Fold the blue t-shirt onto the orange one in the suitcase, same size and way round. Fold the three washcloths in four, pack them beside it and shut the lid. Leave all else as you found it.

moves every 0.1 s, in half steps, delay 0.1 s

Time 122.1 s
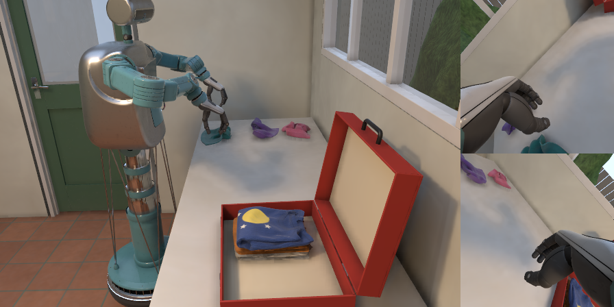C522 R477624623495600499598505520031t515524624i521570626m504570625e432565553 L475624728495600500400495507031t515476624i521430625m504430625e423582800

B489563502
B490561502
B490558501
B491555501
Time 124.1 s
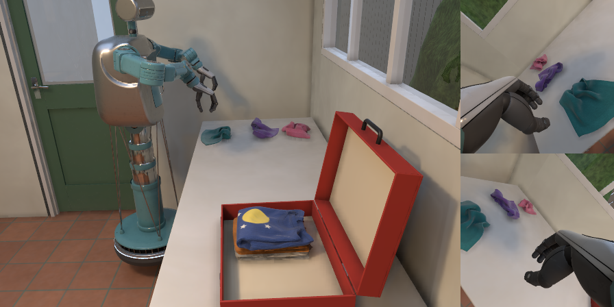C522 R465624696495600499598505521031t515524624i521570626m504570625e421565622 L461624801495600500400495506031t515476624i521430625m504430625e409582869

B501467495
B501457493
B501457493
B500467495
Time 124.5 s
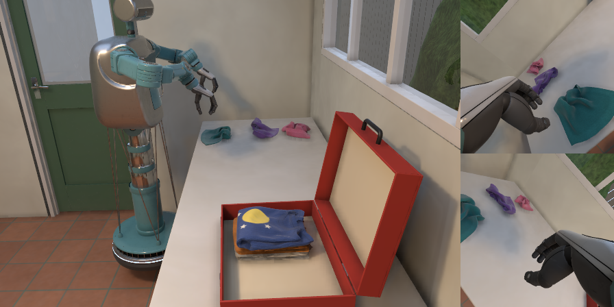C522 R464624680495600499598505519031t515524624i521570626m504570625e419565604 L463624784495600500400495507031t515476624i521430625m504430625e412582851

B500484498
hold
hold
hold
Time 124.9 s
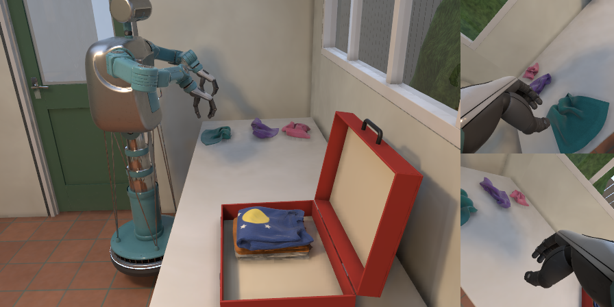C522 R464624673495600499598505518031t515524624i521570626m504570625e419565600 L463624778495600500400495508031t515476624i521430625m504430625e412582847

hold
hold
hold
hold
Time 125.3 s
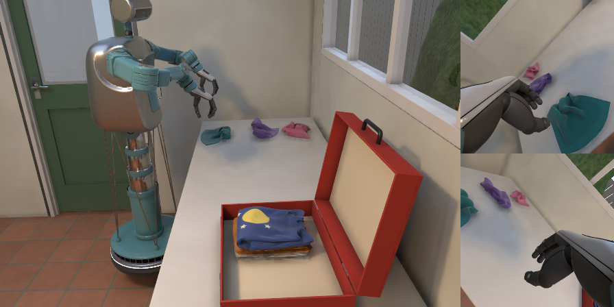C522 R464624673495600499598505518031t515524624i521570626m504570625e419565600 L463624778495600500400495508031t515476624i521430625m504430625e412582847

hold
hold
R499506527 L497512508500504500500
R499512554500498500500 L493524519499506498500
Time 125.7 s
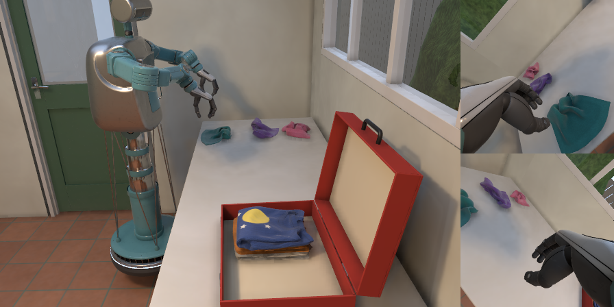C522 R464624673495600499598505518031t515524624i521570626m504570625e419565600 L463624778495600500400495508031t515476624i521430625m504430625e412582847

R500518571500496497500 L492534528499508498500
R498522575500496497500 L492536528500510497500
R497526579502496499500e561522566 L489540528500510497500
R498532581502496499500 L489544528499510498500
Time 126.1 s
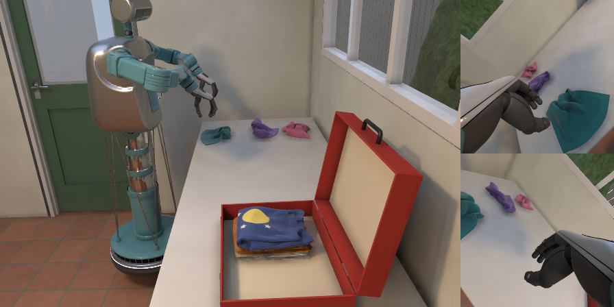C522 R464628688496600499598504521031t515524624i521570626m504570625e433570613 L462631783496600501401496515031t515476624i521430625m504430625e403580852

R499538585500494497500 L491548529499512498500
R497544586500494497500 L491550529500512497500
R499548585 L491552529500512497500
R499552582502496499500e529538580 L494554526500514497500
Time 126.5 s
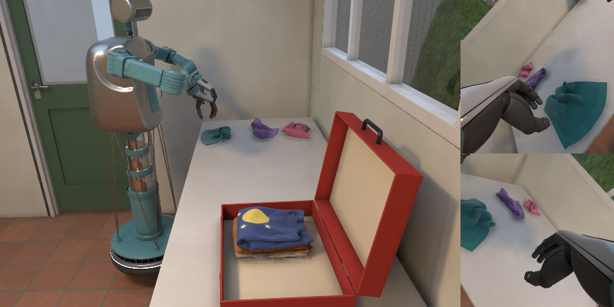C522 R464637706498600499597503524031t515524624i521570626m504570625e443579630 L459642789497600501403497523031t515476624i521430625m504430625e396578855

R499554579502494499500e521536577 L495556525499514498500
R498556575502494496500e513540573 L497556524499514498500
R499560569502494496500e505542567 L497556521499512498500
R499560564e499540564 L497554518500512497500
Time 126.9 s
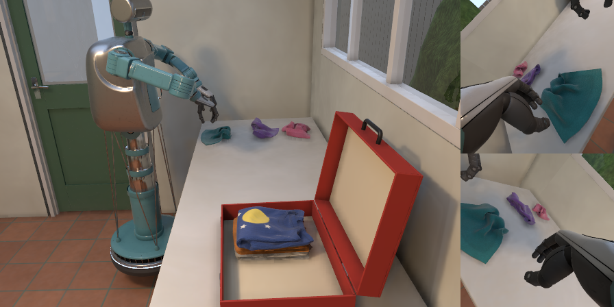C522 R464647721499600499596501527031t515524624i521570626m504570625e446584642 L459652794499600500405499532031t515476624i521430625m504430625e394578856

R500558558502496499500e495538559 L497552515500514497500
R500558552502494499500e493536553 L500550513499514498500
R499560545e489534546 L502548512500512500500
R500560540502496499500 L501544510500510500500
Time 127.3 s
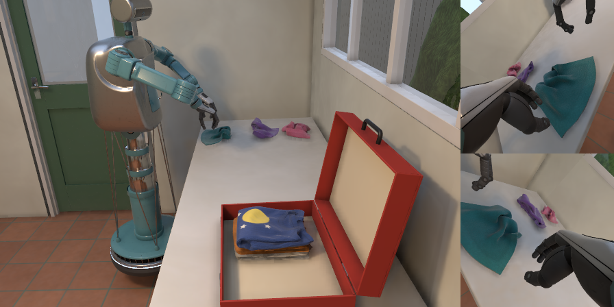C522 R464661735500600500595500531031t515524624i521570626m504570625e445594657 L458665798500600500409500542031t515476624i521430625m504430625e394581855

R499558533500496500500 L499540508500510500500
R501552526500496500500 L498536507500508500500
R500532516 L500522503
hold
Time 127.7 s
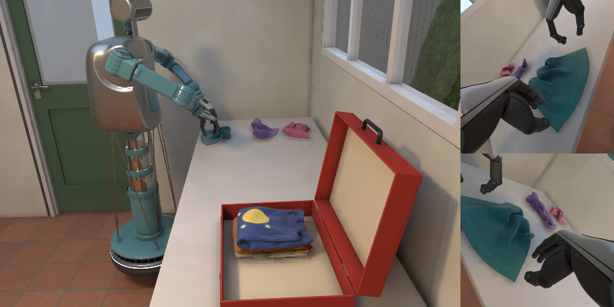C522 R464672741500600500594500533031t515524624i521570626m504570625e442599663 L458672799500600500412500547031t515476624i521430625m504430625e394584854

hold
hold
hold
R500500503500490500500 L502502499500504500500
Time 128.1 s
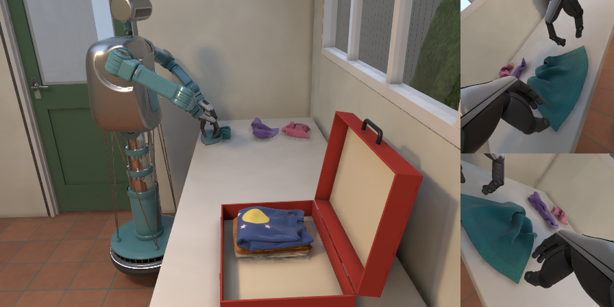C522 R464673742500600500594500534031t515524624i521570626m504570625e442600664 L458673799500600500412500548031t515476624i521430625m504430625e394584853

R498502507500480500500 L500506497500508500500
R497504508500474500500e509486495 L500512497500510500500
R495506510500470500500e510484494 L500516497500510500500
R495510510500466500500e508486494 L500520497500510500500
